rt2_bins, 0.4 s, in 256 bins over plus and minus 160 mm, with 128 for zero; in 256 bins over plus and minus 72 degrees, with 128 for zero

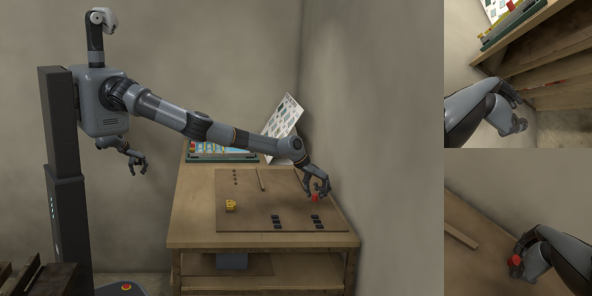R 672 -594 918, 0 0 -100, 84 -54 0, 27, tips 16 26 124, 26 70 124, 6 68 124, -13 41 67. L 290 262 787, 1 0 -100, -100 0 -1, 30, tips 17 -24 124, 26 -70 125, 6 -70 125, -13 -41 66. Base. Camera -429 -1719 1597, 50 81 -31, 86 -52 1

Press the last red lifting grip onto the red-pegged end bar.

0 128 128 127 128 128 128 213 128 132 128 128 125 128 128 124 128 128 128 128 128 128 128 128 128 128 175 128 128 128 128 128 128 128 128 128 128 128 128 128 128 128
